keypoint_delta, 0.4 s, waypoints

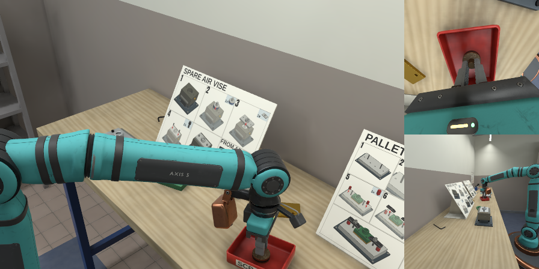R 125 756 709, 0 100 0, -42 0 -91, 15. Camera 1678, -1 52 85, 100 3 0

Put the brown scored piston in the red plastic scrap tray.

R499502500514500528490500473
